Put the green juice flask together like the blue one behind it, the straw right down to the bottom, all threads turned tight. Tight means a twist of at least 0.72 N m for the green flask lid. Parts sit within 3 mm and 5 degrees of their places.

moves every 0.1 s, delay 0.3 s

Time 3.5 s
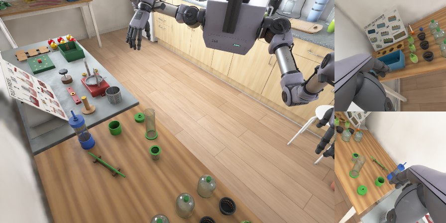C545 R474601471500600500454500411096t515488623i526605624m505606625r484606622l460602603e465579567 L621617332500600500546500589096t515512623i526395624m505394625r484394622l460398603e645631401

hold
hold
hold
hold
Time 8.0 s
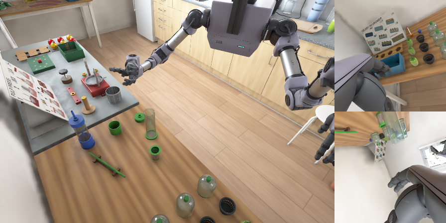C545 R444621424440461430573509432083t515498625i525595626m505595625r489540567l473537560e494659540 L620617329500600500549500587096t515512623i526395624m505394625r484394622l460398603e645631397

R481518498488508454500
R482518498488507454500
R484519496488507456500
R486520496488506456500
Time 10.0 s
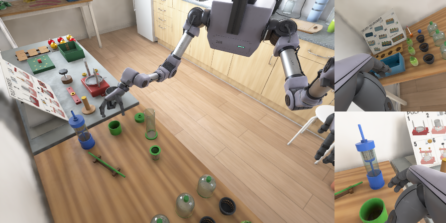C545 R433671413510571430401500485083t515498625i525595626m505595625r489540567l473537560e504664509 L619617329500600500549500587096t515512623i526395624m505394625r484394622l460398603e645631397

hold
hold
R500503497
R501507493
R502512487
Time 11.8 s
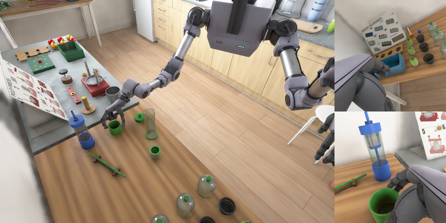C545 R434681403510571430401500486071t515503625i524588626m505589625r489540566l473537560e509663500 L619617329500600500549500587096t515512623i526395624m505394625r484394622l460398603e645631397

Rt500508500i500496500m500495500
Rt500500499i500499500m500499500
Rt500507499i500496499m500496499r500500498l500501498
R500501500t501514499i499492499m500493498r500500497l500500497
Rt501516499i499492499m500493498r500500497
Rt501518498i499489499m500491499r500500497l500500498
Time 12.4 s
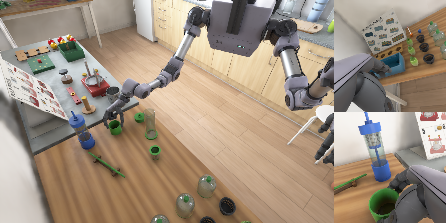C545 R434681403510571430401500486056t515509625i524581626m505580625r489540566l473537559e509663500 L620617329500600500549500587096t515512623i526395624m505394625r484394622l460398603e645631397

Rt501518498m500490499r500500497l500500498
Rr500500497l500500498
Rm500491498r500501497l500500498
hold
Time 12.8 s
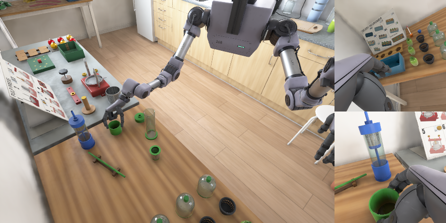C545 R434681403510571430401500486053t515511625i523579625m505578625r489540561l473537556e509663500 L619617329500600500549500587096t515512623i526395624m505394625r484394622l460398603e645631397

R501498500r500501498l500501498
R501494500500499500500
R502484499500498500500
R505472499500496501500r500501499l500501498
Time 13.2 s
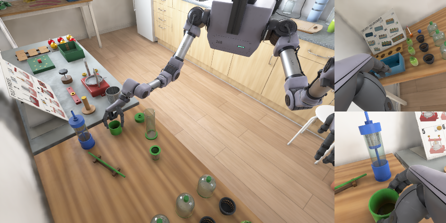C545 R434681403510571430401500486053t515510625i523579625m505578625r488541558l473538554e509663500 L619617329500600500549500587096t515512623i526395624m505394625r484394622l460398603e645631397

R510462497501494501500
R516456497501492501500
R520453496501490501500
R523454496501489501500
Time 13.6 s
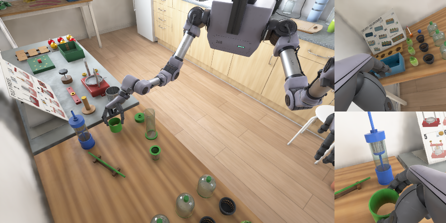C545 R436671403513571431402499481053t515510625i523579625m505578625r488542556l472539551e507662499 L619617329500600500549500587096t515512623i526395624m505394625r484394622l460398603e645631397

R525454495501489501500
R527455494500490500500
R530457494500489500500
R532461495500489500500
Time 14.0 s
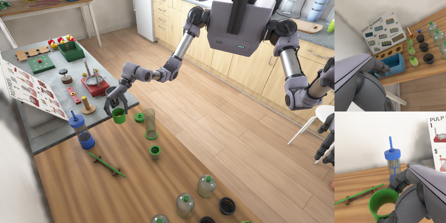C545 R446653401521572434405498468053t515510625i523579625m505578625r488542556l472539551e505660496 L619617329500600500549500587096t515512623i526395624m505394625r484394622l460398603e645631397

R536466494499488500500
R541475494499488499500
R543487493500488498500
R544497494500489498500
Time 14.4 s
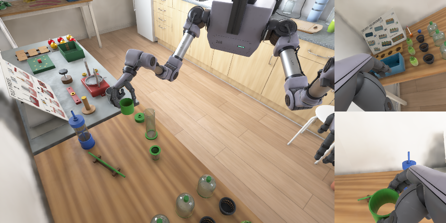C545 R459636399530572438411497454053t515510625i523579625m505578625r488542556l472539551e506657489 L619617329500600500549500587096t515512623i526395624m505394625r484394622l460398603e645631397

R536505495500491498500
R526509497500493498500
R515507498
R505503499500498499500
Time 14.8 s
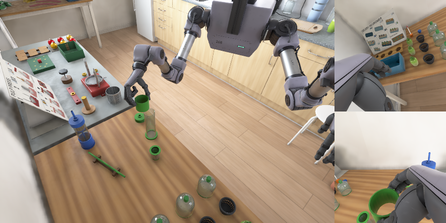C545 R476634397541571443419499441053t515510625i523579625m505578625r488542556l472539551e515658483 L620617329500600500549500587096t515512623i526395624m505394625r484394622l460398603e645631397

R501501499
hold
hold
R499501500501500501500
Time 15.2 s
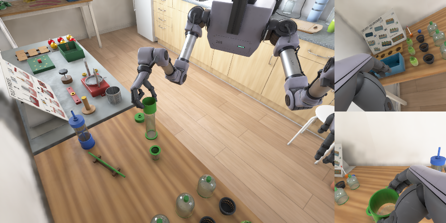C545 R480636396544571444422500438053t515510625i523579625m505578625r488542556l472539551e517659483 L620617329500600500549500587096t515512623i526395624m505394625r484394622l460398603e645631397

R498502499t503518498r500501499l500501500
R498505498501500501500
R499509498501500501500
R499515499
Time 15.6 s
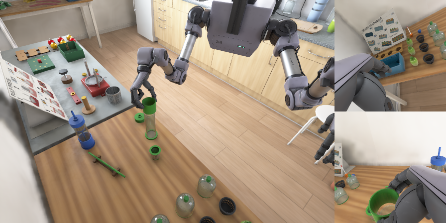C545 R480636396543572445422500438053t515510625i523579625m505578625r488542556l472539551e517659483 L619617329500600500549500587096t515512623i526395624m505394625r484394622l460398603e645631397

R500520500501501500500t501519498
R500527501
R500532500
R500538500
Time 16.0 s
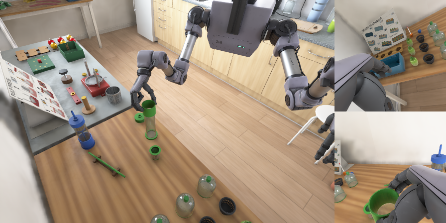C545 R480642396543573446421500438053t516510625i523579625m505578625r488543555l472540551e519660485 L619617329500600500549500587096t515512623i526395624m505394625r484394622l460398603e645631397

R500539500
R500539500
R500538500
R500538501
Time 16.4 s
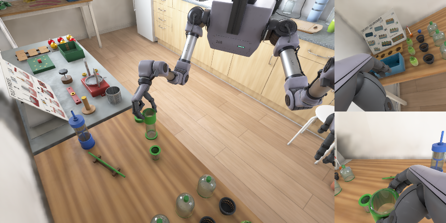C545 R480656396543573446421500438053t516510625i523579625m505578625r488543555l472540551e523665491 L619617329500600500549500587096t515512623i526395624m505394625r484394622l460398603e645631397

R500536501t500519498
R500532500
R500525500
R500517500
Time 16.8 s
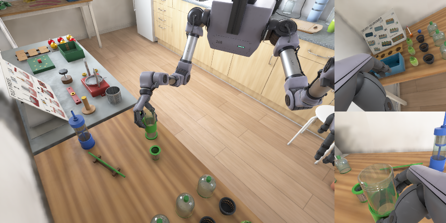C545 R480671396543573446421500438053t516510625i523579625m505578625r488543555l472540551e526669496 L620617329500600500549500587096t515512623i526395624m505394625r484394622l460398603e645631397

R500509500t501514499i500493499m500494499
R499503500t500505500i500498500m500498500
Rt500499500i500501500m500501500
hold
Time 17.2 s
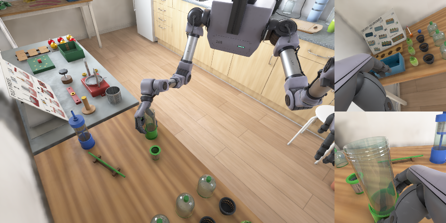C545 R480679396542573446421500439053t515510625i523579625m505578625r488543555l472540551e527670498 L620617329500600500549500587096t515512623i526395624m505394625r484394622l460398603e645631397

Ri500501500m500501500
Rt500499500i500501500m500501500
Rt500497500i500503500m500503500
Rt500494500i501507500m500508500r500499503l500499502
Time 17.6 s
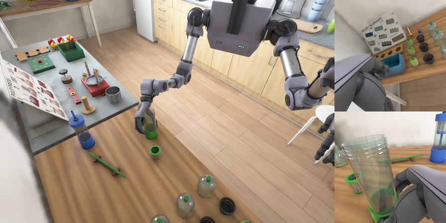C545 R479679396542573446421500439057t515508625i524581626m505580625r488543555l472540551e527670498 L619617329500600500549500587096t515512623i526395624m505394625r484394622l460398603e645631397

Rt500492500i501510500m500511500r500497506l501498505
Ri501508500m500509500r500497507l501498506
Rt500498500r500499506l500499505
Rt500501500r500500504l500500503
Rr500500503l500500502
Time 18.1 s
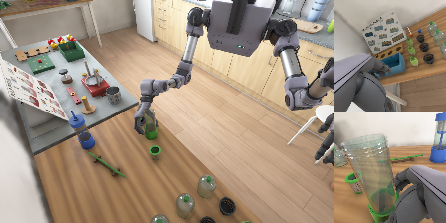C545 R480679396542573446421500439073t515501625i524590626m505589626r489541560l473538554e527670498 L620617329500600500549500587096t515512623i526395624m505394625r484394622l460398603e645631397

hold
hold
R498496503t500497500i500503500m500503500
R495491506
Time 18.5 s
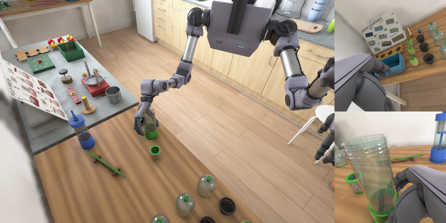C545 R480679396542573446421500439076t515501625i525592626m505592625r489540566l473538559e527670498 L619617329500600500549500587096t515512623i526395624m505394625r484394622l460398603e645631397

R490484512500499500500m500503500
R485479515501498501500t500501500i500499500m500498500
R480478514503496503500t500504500i500496500m500495500
R477480509505493506500
R474485499507490508500t500503500i500496500m500496500
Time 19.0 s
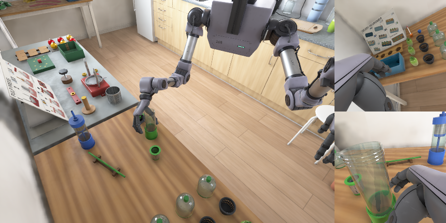C545 R477675399543573446422500438082t515498625i525595626m505595626r489540566l473538559e522669501 L620617329500600500549500587096t515512623i526395624m505394625r484394622l460398603e645631397

R471489488509488510500t500503500i500497500
R471491474510488511500t500502500i500499500
R476491463510489511500t500508500i500497500m500496499r500500498l500500499
R486492453510490511500t500501500i500499500m500500499r500500501l500500501
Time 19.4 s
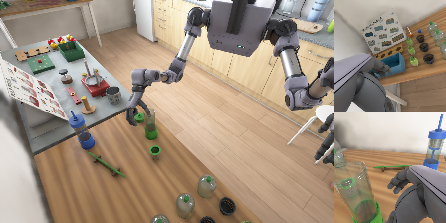C545 R467668402541580457429499430072t515503625i524590626m505589626r489540566l473538559e509662497 L620617329500600500549500587096t515512623i526395624m505394625r484394622l460398603e645631397

R498493448510490511500t500503500i500498500m500498500r500500501l500500501
R514495447510491512500t500498500i500501500m500502501
R526497450510493512500
R540499457509494513500
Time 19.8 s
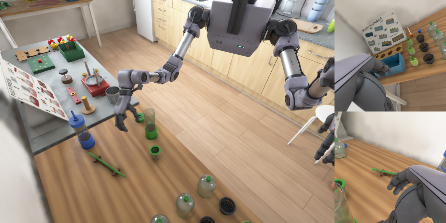C545 R458665387534591475441500419066t515507625i524588626m505587625r489540566l473538559e506645474 L619617329500600500549500587096t515512623i526395624m505394625r484394622l460398603e645631397

R548501466508494514500
R551506477507495515500
R550508484506496514500
R538509492504497511500
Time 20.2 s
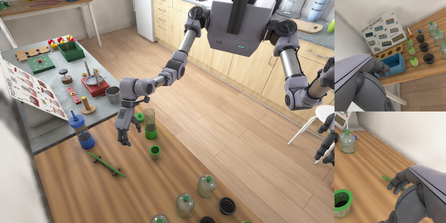C545 R469664368520598491450502413068t515506625i524588626m505588626r489540566l473538560e518633458 L619617328500600500549500587096t515512623i526395624m505394625r484394622l460398603e645631397

R524506496502498508500
R511504499
hold
R500501500501500500500
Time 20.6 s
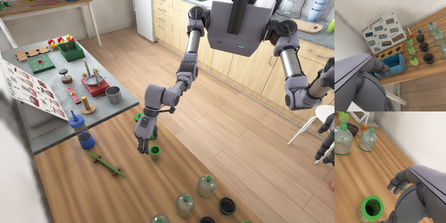C545 R486667363503600499455501411068t515506625i524588626m505588626r489540566l473538560e532635455 L620617329500600500549500587096t515512623i526395624m505394625r484394622l460398603e645631397

hold
hold
R500504500
R500509500
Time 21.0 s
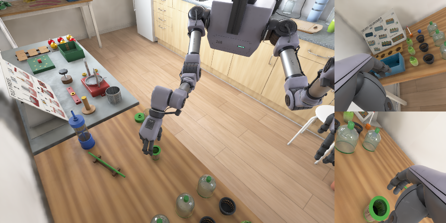C545 R488668363500600500455500411068t515506625i524588626m505588626r489540566l473538560e533635455 L619617329500600500549500587096t515512623i526395624m505394625r484394622l460398603e645631397

R500515500
R500517500499500500500i500499500m500498500
R500515500t500499500i500501500m500499500
R500509499t500503500i500499500m500498499r500500498l500500499
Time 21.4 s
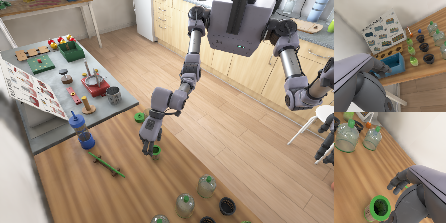C545 R488670363500600500455501411068t515506625i524588626m505588626r489540566l473538560e533635455 L619617329500600500549500587096t515512623i526395624m505394625r484394622l460398603e645631397

R500504499t500500499r500500499l500500499
Rt500499500i500501500r500500501l500499500
Rt500503500i500498500m500497500r500500499l500500499
Rt500502500i500499500m500499501r500500501l500500501
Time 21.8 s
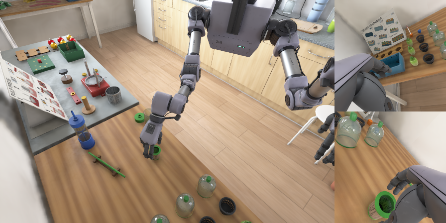C545 R488675362500600500455500411066t515507625i524588626m505586625r489540565l473538559e533637456 L620617329500600500549500587096t515512623i526395624m505394625r484394622l460398603e645631397

Rt500505500i500496500m500496501
Rt500507500i499493500m500493500r500500501l500500501
Rt500510500i499491500m500490500
Rt500511500i499490500m500490500
Rt500510500i499490500m500495500
